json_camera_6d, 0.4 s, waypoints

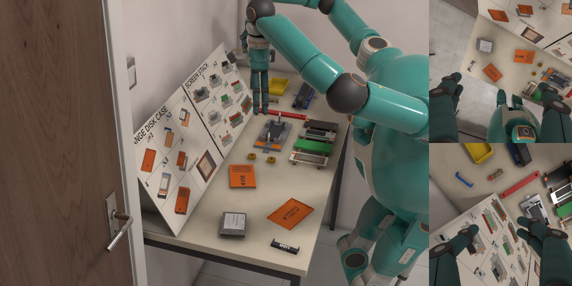R 150 -342 2015, 0 86 51, 67 38 -64, 66, tips 0 -47 146, 12 36 147, -12 36 147. L 114 -125 1437, 0 85 52, -7 -52 85, 126, tips 0 75 145, 12 -74 147, -12 -74 147. Base. Camera 1010, 0 -86 -52
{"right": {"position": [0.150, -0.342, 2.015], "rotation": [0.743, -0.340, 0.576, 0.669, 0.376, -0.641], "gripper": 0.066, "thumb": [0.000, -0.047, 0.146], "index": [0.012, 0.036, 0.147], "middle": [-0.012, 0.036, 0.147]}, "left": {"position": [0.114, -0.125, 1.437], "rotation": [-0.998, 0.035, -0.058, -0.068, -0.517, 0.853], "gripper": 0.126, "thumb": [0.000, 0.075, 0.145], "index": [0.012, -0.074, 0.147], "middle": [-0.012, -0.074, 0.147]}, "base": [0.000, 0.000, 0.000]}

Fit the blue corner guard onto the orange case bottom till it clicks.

{"right": {"position": [0.146, -0.342, 2.129], "rotation": [0.469, -0.447, 0.761, 0.883, 0.246, -0.400], "gripper": 0.036, "thumb": [0.000, -0.029, 0.146], "index": [0.012, 0.023, 0.147], "middle": [-0.012, 0.023, 0.147]}, "left": {"position": [0.114, -0.125, 1.437], "rotation": [-0.998, 0.035, -0.058, -0.068, -0.517, 0.853], "gripper": 0.126, "thumb": [0.000, 0.075, 0.145], "index": [0.012, -0.074, 0.147], "middle": [-0.012, -0.074, 0.147]}, "base": [0.000, 0.000, 0.000]}
